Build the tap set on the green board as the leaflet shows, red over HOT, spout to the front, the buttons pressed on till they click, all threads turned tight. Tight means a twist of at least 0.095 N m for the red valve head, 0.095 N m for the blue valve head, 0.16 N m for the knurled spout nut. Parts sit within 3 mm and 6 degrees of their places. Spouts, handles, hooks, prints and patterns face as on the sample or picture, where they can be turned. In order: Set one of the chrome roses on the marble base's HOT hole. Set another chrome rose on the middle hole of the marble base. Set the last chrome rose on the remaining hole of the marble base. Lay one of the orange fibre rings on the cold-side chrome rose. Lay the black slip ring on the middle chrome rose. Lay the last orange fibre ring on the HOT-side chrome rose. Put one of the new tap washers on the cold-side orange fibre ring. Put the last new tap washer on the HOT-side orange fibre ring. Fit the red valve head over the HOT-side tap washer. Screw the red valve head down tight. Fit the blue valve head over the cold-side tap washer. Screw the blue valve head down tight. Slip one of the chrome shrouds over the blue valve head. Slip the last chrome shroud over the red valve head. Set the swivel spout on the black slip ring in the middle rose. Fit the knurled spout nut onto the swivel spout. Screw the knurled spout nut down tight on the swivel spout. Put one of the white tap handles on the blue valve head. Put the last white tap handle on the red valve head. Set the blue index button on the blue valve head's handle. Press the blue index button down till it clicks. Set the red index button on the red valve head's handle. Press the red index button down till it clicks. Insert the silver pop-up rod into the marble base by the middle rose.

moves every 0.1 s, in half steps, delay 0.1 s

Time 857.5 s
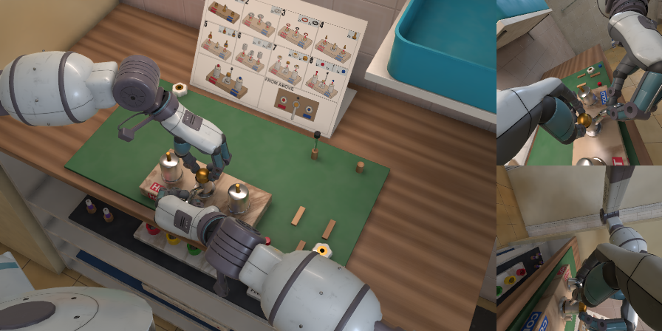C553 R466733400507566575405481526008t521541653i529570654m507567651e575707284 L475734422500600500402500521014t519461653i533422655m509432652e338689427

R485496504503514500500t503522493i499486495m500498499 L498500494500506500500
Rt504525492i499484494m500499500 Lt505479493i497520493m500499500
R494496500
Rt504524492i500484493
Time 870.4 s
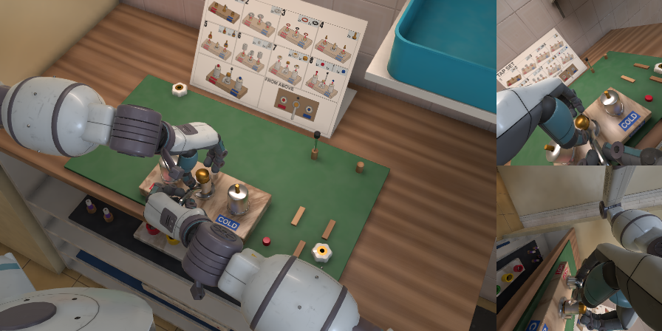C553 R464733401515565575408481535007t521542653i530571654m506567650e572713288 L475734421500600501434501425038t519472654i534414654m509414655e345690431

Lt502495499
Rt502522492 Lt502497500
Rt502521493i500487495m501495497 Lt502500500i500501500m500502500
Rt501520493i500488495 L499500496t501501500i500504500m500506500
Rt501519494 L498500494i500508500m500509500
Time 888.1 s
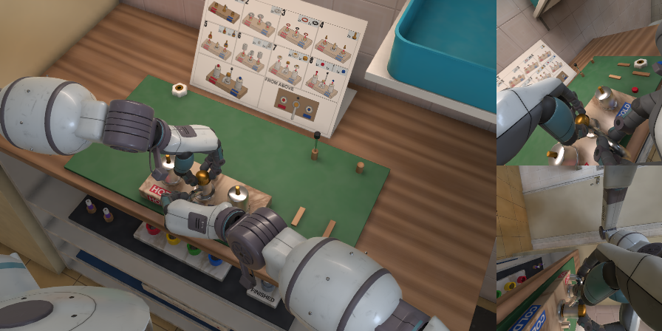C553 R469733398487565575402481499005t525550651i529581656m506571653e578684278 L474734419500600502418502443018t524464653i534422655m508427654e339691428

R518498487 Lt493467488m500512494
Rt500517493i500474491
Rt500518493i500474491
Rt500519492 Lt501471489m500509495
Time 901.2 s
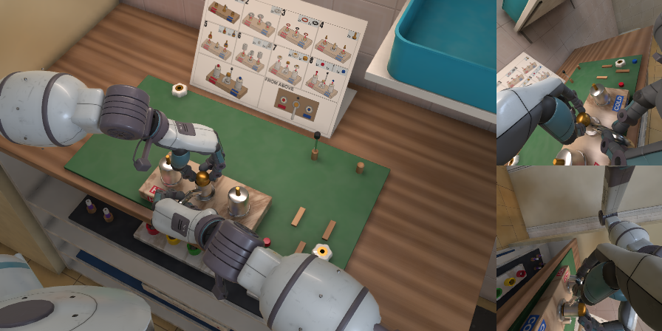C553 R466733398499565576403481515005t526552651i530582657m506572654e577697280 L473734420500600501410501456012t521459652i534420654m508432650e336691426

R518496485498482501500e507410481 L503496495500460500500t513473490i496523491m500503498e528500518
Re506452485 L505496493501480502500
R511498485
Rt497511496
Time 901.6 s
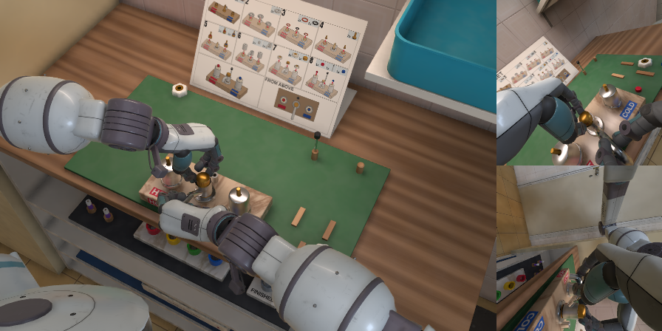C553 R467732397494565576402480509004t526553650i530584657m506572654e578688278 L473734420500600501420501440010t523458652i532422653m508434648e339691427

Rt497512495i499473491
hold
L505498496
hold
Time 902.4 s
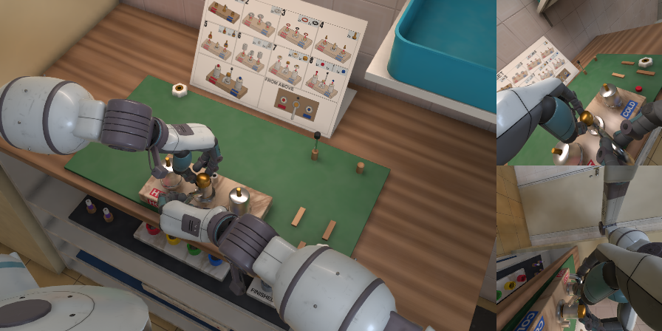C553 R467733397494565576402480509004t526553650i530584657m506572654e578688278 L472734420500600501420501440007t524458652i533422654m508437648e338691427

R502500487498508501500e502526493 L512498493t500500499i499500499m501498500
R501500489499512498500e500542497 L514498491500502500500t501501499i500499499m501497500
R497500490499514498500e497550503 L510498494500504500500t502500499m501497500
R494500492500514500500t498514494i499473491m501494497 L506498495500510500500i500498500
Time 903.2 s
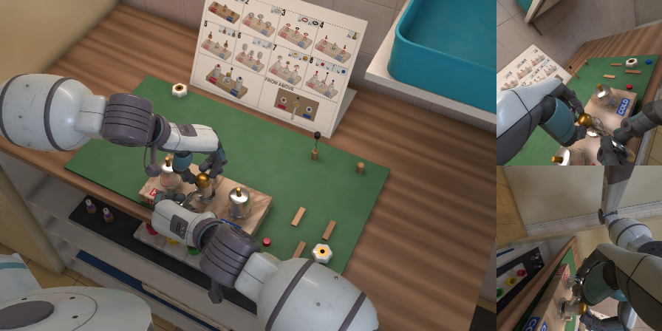C553 R466733397506565575405480525005t525550651i530579656m506572654e576706281 L474734419499600502408500462025t523466652i533415654m509426650e336690426

L500498500500560497500t501507501m500489504
L500498500499544498500t498502501i501499500m500494502
Li500501500m500496501
R499498496 Li500502500
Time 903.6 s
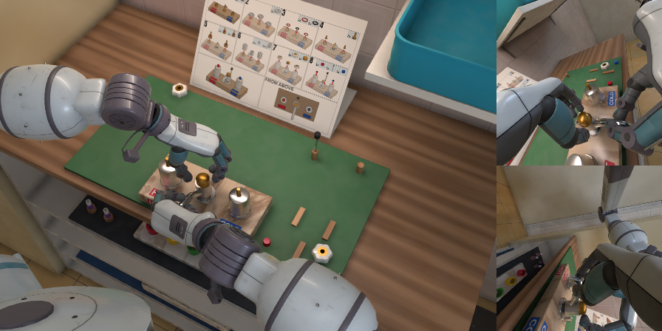C553 R466733397506565575405480525005t525550651i530579656m506572653e576706281 L474734419501600502400501491038t522471653i534411654m509415654e334690425

Lt499499500i500503501
Ri499478493
Li500501500
Rt501518493
L497500500
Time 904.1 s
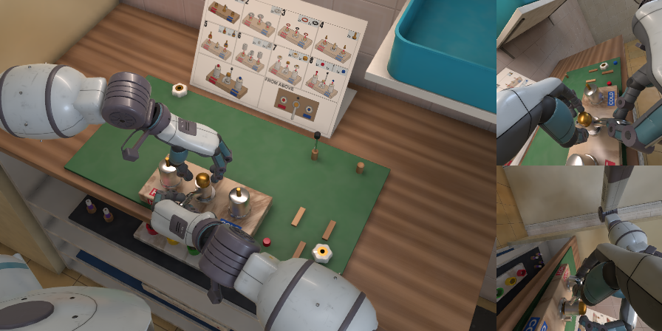C553 R466733397506565575405480525005t525550651i530579657m506571653e576706281 L474734419501600501400501491036t522471653i533414655m509414654e334690425

hold
Rt501517493i499479493m501495498
hold
Rt501516494i500480494m500496499
Rt501517493 L502498496t500497500i500502500m500502500
L506498485t500494500i500505500m500505500
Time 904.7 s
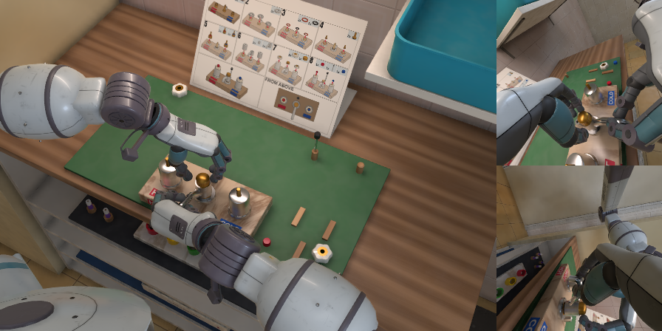C553 R466733397506565575405480525005t525550651i530579657m506571654e576705281 L474734419501600501400501491035t522470653i533414654m509414654e334690425

Rt501515494i499481493 L509500479t500491500i500509500m500508500
Ri499482494m501498499 L506500485t500489500i500511500m500510500
Rt500514495 Lt500496499i500501500m500501500
Rt501515494 Lt503484495i499504498m500504498
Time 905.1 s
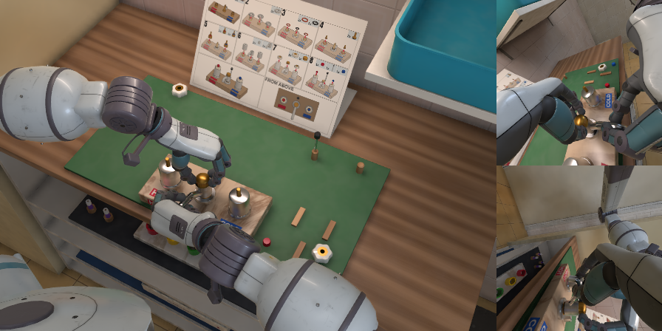C553 R466733397506565575405480525005t525549651i530579656m506571654e576706281 L475734416501600501400501491022t520465654i534422655m509422655e335690425

Lt504472489i498510495m499509494
Lt505466487i498514495m499513494
Rt501517493m500497498 Lt505468488m499513494
Lt506467487i498516495m500515494
hold
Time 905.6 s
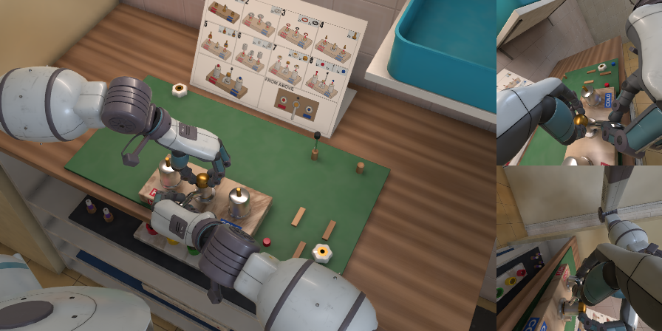C553 R466733397506565575405480525005t526550651i530579657m506571653e576705281 L475734417501600501400501491019t520462653i534423654m508422654e335690425

Rt501518493i499480494
hold
R500500494500496500500t502519492i499480493m500496498 L504498499500494500500
R505500490500488500500 L503498500500474500500
R511500485500480500500 L502498499500454500500
R516500484500476500500 L502498499500444500500
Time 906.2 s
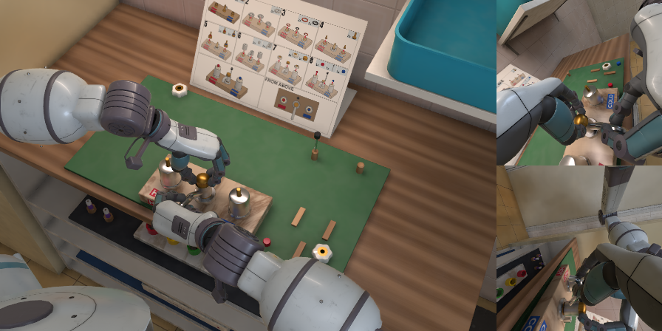C553 R467733397501565576404481518005t526551650i530581657m505572653e578699279 L475734416501600501403501474019t518462652i535423654m509422654e335691425

R517498486498480501500t498514495i499475492m501495498 L501498502500448500500
R514498486498488501500 L503498503501464502500
L501498502501478502500t511467488m499516493
hold
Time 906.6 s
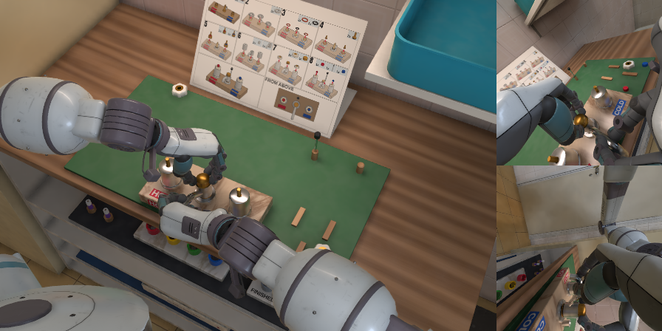C553 R468733396494565576402480510005t525554650i529584657m506573654e578688277 L474734416501600501413502450018t515461652i535423654m509421654e338692427

Rt498509496i500473491 Lt513468488
Rt498508497i500474492 L501498502500498503500
Rt498507497m501494497
Ri500475492
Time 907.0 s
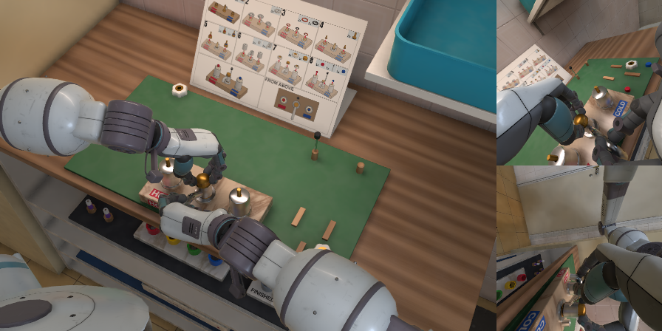C553 R468733396494565576402480510005t525553650i529584657m506573654e578688277 L475734416501600501414501449019t516461652i535423654m509421654e339692427

R507498486497496500500 L501498502501490502500t514467487
R511500485497490500500e499432493 L501498502500466503500e529498515
R517498486498488501500t498509496i500474492e498418488 L503498500500450503500
R518498487498492501500t499510495i500472491e500438487 L503498500501464502500t514467488i496517494
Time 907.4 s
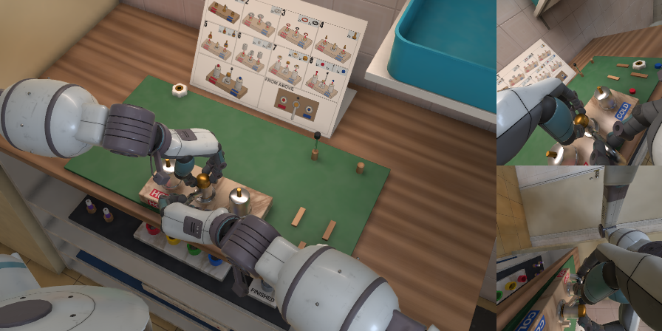C553 R468733396491565576402480506005t525554650i529585657m506574654e578680277 L474734416500600501425501434017t516461652i535422654m509423654e343691430

Rt499511495i500471491m500492497
R508498491499498498500t499512495i500470490
Rt499514494i500469489m500491496 Lt513468487i495521492m500503498
Ri500469490e500494494 L504500499500500500500
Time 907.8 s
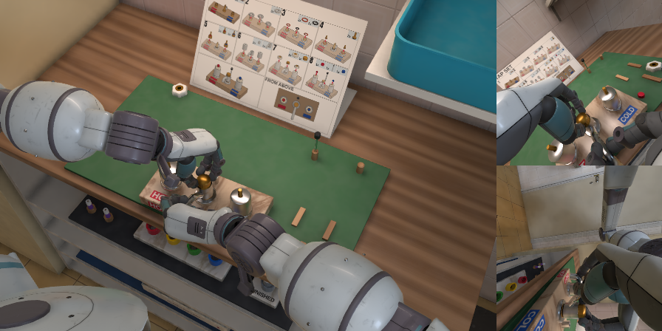C553 R469733396490565575402480504004t526554649i529585657m505573654e578675277 L474734417500600502429501430013t519460652i535420655m508432650e344692430

hold
hold
hold
R507500489500504500500 L507500499501498502500t509476492i497517495m500501500
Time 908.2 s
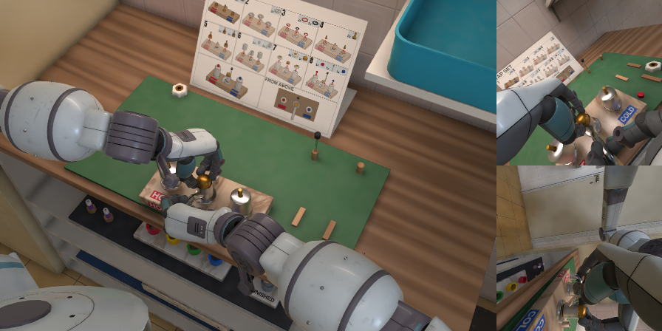C553 R469733396490565575402480504004t526554649i529585657m505573654e577674278 L474734417500600501428501430014t520460652i534420655m508431650e344692430

R504500489500508500500e502494493 L507498499500496503500t503492498i499506499
R499500490498510501500e506528492 Lt500501500i500499500m500499500
R498498491498510501500t499513495i500470491m501493497e506558495 L507500499500494500500
R496498493498510501500e506568495 L506500498500488500500i500498500m500498500
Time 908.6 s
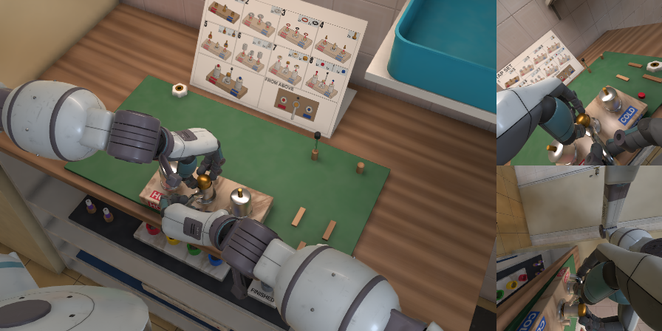C553 R468733396496565576403480512004t525553650i529583657m505572654e578683277 L474734417500600501430501428018t518463653i534419655m508431650e345692431

R498498494500510500500i500473491e502558499 L505500496500480500500t502499499
Rt499513495i500475492m501495498e500532497 L505498496500478500500t502501500i500497500m500496501
R502500496t499512495i500477493 L503498497501480502500t503506500i500494500m500489502
Rt499511495i500478493m501496498 L503498497501482502500t504508501m501484504
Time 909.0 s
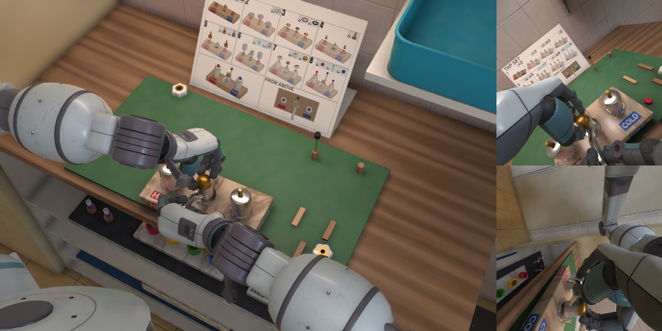C553 R468733396500565576403481516005t525552651i530581657m505572654e578692277 L475734416500600501441501419024t518466652i534416655m508426651e350692433

Ri500479493 L503500497501482502500t505507501i500497500m501485504
L502500499500488500500t502503500i500501500m501493502
Rt500513495i499478493 Lt503503501
Rt500516493i499477492m500495498 Lm500501500
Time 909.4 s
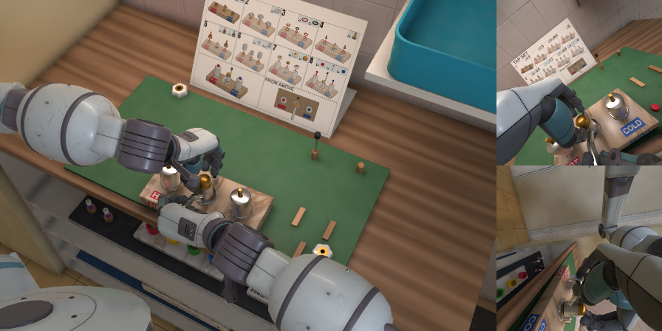C553 R468732396500565576403480516005t525551650i530581657m506572654e578692277 L475733417500600501448501414035t520469653i534414655m509413654e353693434

Rt500518493i499476492 Lt503503501
Ri499475492 Lt502501501i500502500
L503502495t501496500i500506500m500504500
L506502492t501493500i500509500m500508500
Rt501516493i500476492 Lt501490500i500511500m500510500
Lt501502500i500506500m500510500
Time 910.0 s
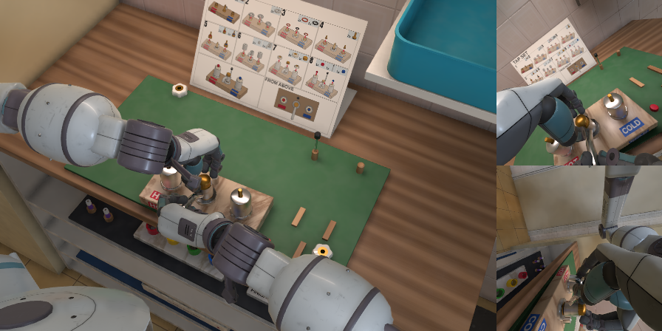C553 R468733396500565576403481516004t525552650i529581657m505572654e578692277 L475733416500600501448501414025t520465653i534421655m509419654e354693434

Li500501499m500505500
Rt500515494i499477492m501496498 Lt502492498i499506498m500502499
L502502499t503477494i498511496m499506496
Lt504465488i497517494m499512493
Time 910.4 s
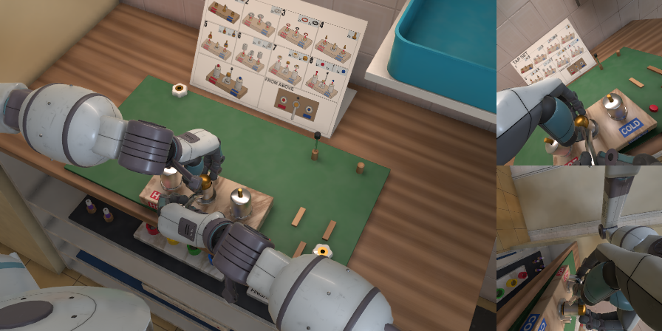C553 R468732396500565576403480516004t525552650i530581657m505572654e578692277 L475734416500600501448501414021t520466653i534424655m509424655e354693434

Lt505462486i497518494m499515493
Rt501516493i499476492
L500500500500502500500t505464487m499516493
L500500500500512500500
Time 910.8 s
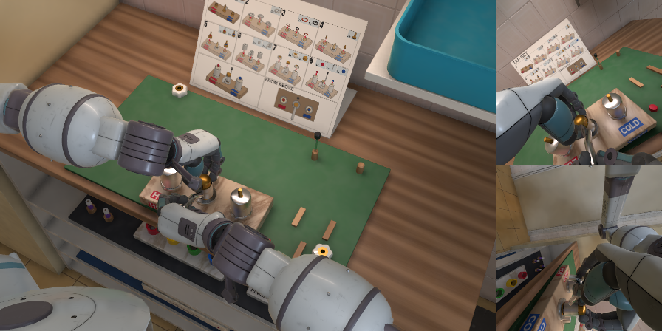C553 R468732396500565576403481516004t526552650i530581657m506572654e578692277 L475734416500600501448501415019t520463653i535424655m509423654e354693434

Rt501517493m500495498 L503500500500522500500i496518493
L501500502500528500500
Rt501518492i499475492 L503500500500530500500t503466487m500515493
L503500500500530500500
